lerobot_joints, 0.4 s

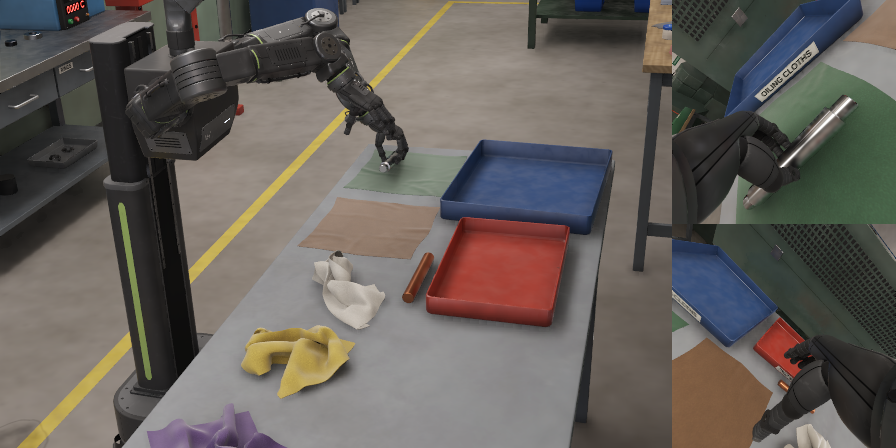R joints 127 39 -113 105 -97 68 -112, 553 -132 1066, 0 0 -100, 100 0 0, 81, tips 13 -10 103, 18 89 104, 3 90 105, -11 90 102, -24 88 86. L joints 104 61 -123 123 44 -59 83, 499 242 854, 0 1 -100, -100 -7 -1, 22, tips 12 -22 104, 19 -56 105, 3 -57 105, -11 -55 102, -23 -51 91. Torso joints 653. Base. Camera 1103 -1980 1757, -30 86 -43, 95 30 -5
{"right_j1.pos": 126.6, "right_j2.pos": 39.1, "right_j3.pos": -112.6, "right_j4.pos": 105.3, "right_j5.pos": -96.8, "right_j6.pos": 68.1, "right_j7.pos": -112.5, "right_grip.pos": 100, "right_thumb_x.pos": 12.5, "right_thumb_y.pos": -10.3, "right_thumb_z.pos": 103.3, "right_index_x.pos": 17.7, "right_index_y.pos": 89.0, "right_index_z.pos": 104.3, "right_middle_x.pos": 3.3, "right_middle_y.pos": 89.6, "right_middle_z.pos": 105.3, "right_ring_x.pos": -10.5, "right_ring_y.pos": 89.9, "right_ring_z.pos": 102.2, "right_little_x.pos": -23.7, "right_little_y.pos": 87.8, "right_little_z.pos": 85.8, "left_j1.pos": 104.1, "left_j2.pos": 60.9, "left_j3.pos": -122.9, "left_j4.pos": 122.5, "left_j5.pos": 44.1, "left_j6.pos": -58.8, "left_j7.pos": 82.9, "left_grip.pos": 27, "left_thumb_x.pos": 11.7, "left_thumb_y.pos": -21.9, "left_thumb_z.pos": 104.3, "left_index_x.pos": 19.1, "left_index_y.pos": -55.6, "left_index_z.pos": 105.3, "left_middle_x.pos": 3.0, "left_middle_y.pos": -56.5, "left_middle_z.pos": 105.5, "left_ring_x.pos": -11.2, "left_ring_y.pos": -54.7, "left_ring_z.pos": 102.0, "left_little_x.pos": -23.3, "left_little_y.pos": -50.6, "left_little_z.pos": 91.0, "t1.pos": 652.8, "forward.pos": 0.0, "left.pos": 0.0, "turn_left.pos": 0.0}

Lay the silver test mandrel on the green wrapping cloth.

{"right_j1.pos": 126.6, "right_j2.pos": 39.2, "right_j3.pos": -112.6, "right_j4.pos": 105.4, "right_j5.pos": -96.8, "right_j6.pos": 68.1, "right_j7.pos": -112.4, "right_grip.pos": 100, "right_thumb_x.pos": 12.5, "right_thumb_y.pos": -10.3, "right_thumb_z.pos": 103.3, "right_index_x.pos": 17.8, "right_index_y.pos": 89.0, "right_index_z.pos": 104.3, "right_middle_x.pos": 3.3, "right_middle_y.pos": 89.6, "right_middle_z.pos": 105.3, "right_ring_x.pos": -10.6, "right_ring_y.pos": 89.9, "right_ring_z.pos": 102.2, "right_little_x.pos": -23.7, "right_little_y.pos": 87.8, "right_little_z.pos": 85.8, "left_j1.pos": 102.1, "left_j2.pos": 60.5, "left_j3.pos": -123.1, "left_j4.pos": 121.9, "left_j5.pos": 41.9, "left_j6.pos": -58.0, "left_j7.pos": 84.1, "left_grip.pos": 8, "left_thumb_x.pos": 16.3, "left_thumb_y.pos": -61.7, "left_thumb_z.pos": 83.3, "left_index_x.pos": 17.1, "left_index_y.pos": -33.6, "left_index_z.pos": 95.8, "left_middle_x.pos": 4.1, "left_middle_y.pos": -43.1, "left_middle_z.pos": 99.8, "left_ring_x.pos": -10.4, "left_ring_y.pos": -49.5, "left_ring_z.pos": 100.5, "left_little_x.pos": -22.6, "left_little_y.pos": -50.8, "left_little_z.pos": 91.9, "t1.pos": 653.1, "forward.pos": -0.1, "left.pos": 0.1, "turn_left.pos": 0.0}
